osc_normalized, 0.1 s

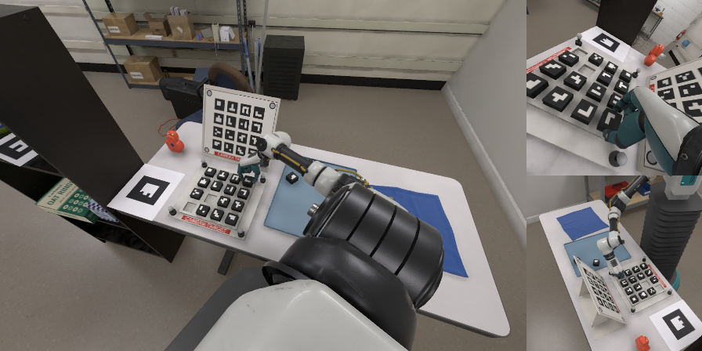R 425 -425 49, -8 19 -98, 93 37 0, 22, tips 15 21 124, 16 70 126, 7 45 63, -10 42 56, -22 42 51. Base. Head -50 51. Camera 42 -64 732, 40 -48 -78, -77 -64 0

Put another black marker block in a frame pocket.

[0.001, -0.003, -0.014, 0.000, 0.000, 0.000, 0.86, 0.000, 0.000, 0.000, 0.000, 0.000, 0.000, 0.000, 0.000, 0.000, 0.000, 0.000, 0.000, 0.000, 0.000, 0.000, 0.000, 0.000, 0.000, 0.000, 0.000]
